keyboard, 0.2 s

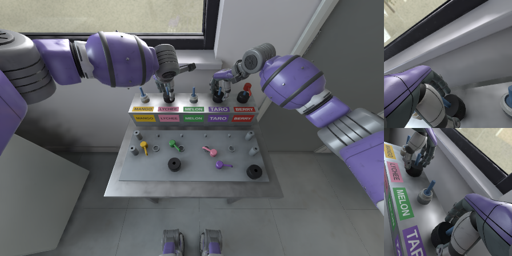R 118 400 461, 1 100 -1, -61 1 79, 49, tips 15 15 124, 21 79 125, 4 81 125, -13 81 121. L -102 399 465, 1 100 0, 43 -1 -90, 52, tips 15 -14 124, 21 -80 125, 4 -82 125, -13 -81 122. Base. Head 0 55. Camera 545, 0 82 57, 100 0 0

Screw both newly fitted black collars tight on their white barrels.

R> d1 s1 q19 x4 thumb 0 1 0 index 0 -1 0 middle 0 -1 0 L> a1 f1 w1 q20 x10 thumb 1 -5 -1 index 0 3 0 middle 0 2 0
